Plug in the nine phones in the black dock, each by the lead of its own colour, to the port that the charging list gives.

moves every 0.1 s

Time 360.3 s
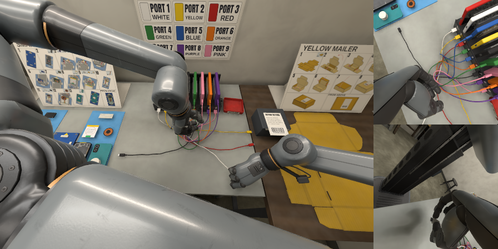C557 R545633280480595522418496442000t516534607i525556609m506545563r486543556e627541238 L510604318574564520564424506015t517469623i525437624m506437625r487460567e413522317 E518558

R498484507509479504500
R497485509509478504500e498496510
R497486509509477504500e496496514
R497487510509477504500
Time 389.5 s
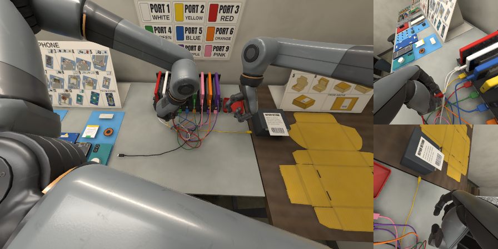C557 R544607329445584495569541440008t517529607i525564609m506544575r487540566e603534280 L485615337523596517597476507000t516461622i524444625m506450623r486457556e426519323 E518558

R519506500495521487500 L461511522499500521500e510505506
R519507500495520487500 L464510523500499518500
R518509501495520487500 L470510523500499513500
R518510501495521487500 L478510521500500507500t504478491i499515494m500508496
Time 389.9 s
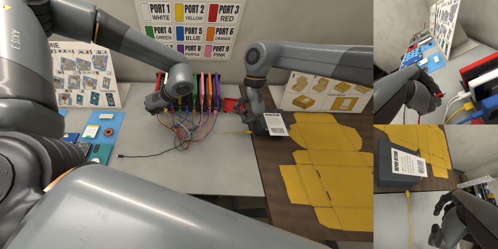C557 R553611329463593503553524419008t517529607i525564609m506544575r487540566e602533280 L469620347497599516600501508000t516460622i524444625m506450623r486457556e429521325 E518558

R517511500495521488500 L488508515t504480492i499514494m500507496
R516512500495521488500 L495505510i499514495
R516513500494521487500 L499502505m500508496
R516514501495521487500
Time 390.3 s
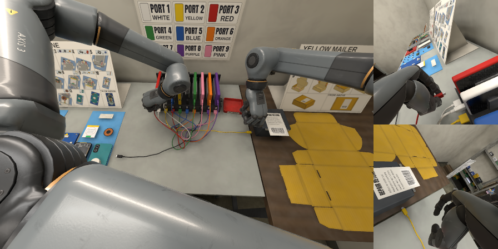C557 R561616330482598504527509404008t517529607i525564609m506544575r487540566e600536283 L465622352495599516600504508000t516461623i524444625m506450623r486457556e429523326 E518558

R515515501495520488500
R514516501495520488500 Lt504477491i499515494m500509495
R512517502495521487500 Lt504479492m500508496
R511518502495521487500 Li499514494
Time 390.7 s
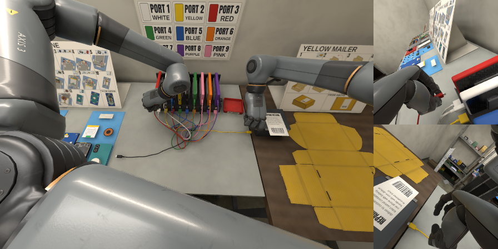C557 R568623330502600498497499400008t517529607i525564609m506544575r487540566e597542286 L465622352495599516600504508000t516461623i524444625m506450623r486457556e429523326 E518558

R510519501496519488500 Lt504478491
R509520501496516490500
R507521501498511493500
R505520501499506496500
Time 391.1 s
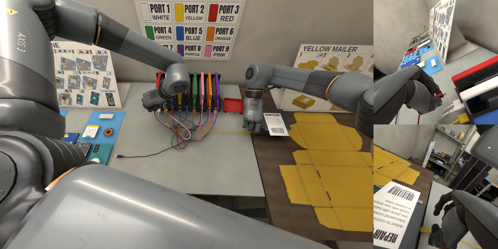C557 R572632330516598490473495404008t517529607i525564609m506544575r487540566e593549288 L465622352495599516600503508000t516461623i524444625m506450624r486457556e429523325 E518558

R503517500 Lt504477490i499515494m500509495
R502514499500501500500 Lt504478491
R501510500
R500506500 Lt504477490
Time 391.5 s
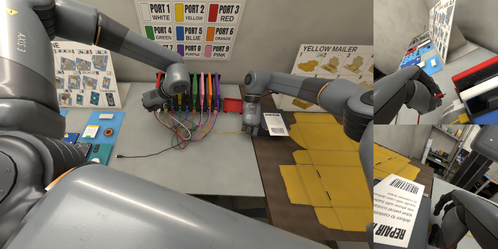C557 R573638330517598489470495405008t517529607i525564609m506544575r487540566e591553289 L465622352495599516600503508000t516461623i524444625m506450623r486457556e429523326 E518558

Lt504478491
R500500500
Lt504477490
Lt504478491
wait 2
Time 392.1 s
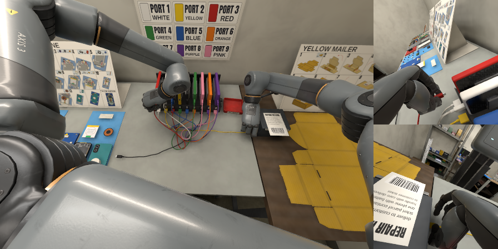C557 R573639331517598489470495405008t517529607i525564609m506544575r487540566e591554289 L465622352495599516600503508000t516461623i524444625m506450623r486457556e429523326 E518558

Lt504477490
Lt504478491
hold
Lt504477490
Lt504478491
hold
Lt504477490
Lt504478491
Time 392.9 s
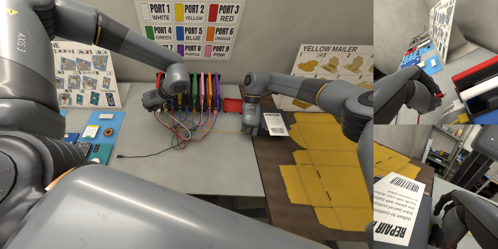C557 R573639331517598489470495405008t517529607i525564609m506544575r487540566e591554289 L465622352495599516600503508000t516461623i524444625m506450623r486457556e429523326 E518558

hold
hold
Lt504477490
Lt504478491
hold
Lt504477490
Lt504478491
hold
Lt504477490
Lt504478491
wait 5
